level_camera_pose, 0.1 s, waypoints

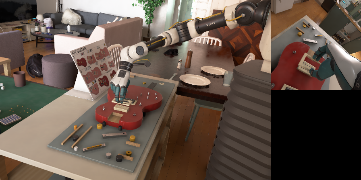R -23 490 1015, -1 100 0, -30 0 -95, 33, tips 15 23 124, 24 69 125, 6 71 125, -10 42 56, -22 42 51. Base. Camera 604, 3 40 92, 100 -9 0
R494623504499600500470500405033t500500500i500500500m500500500r500500500l500500500 B500500500

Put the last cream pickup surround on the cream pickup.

R494623505500600499470499404018t501508498i500498500m500494498l501499500 B499499499
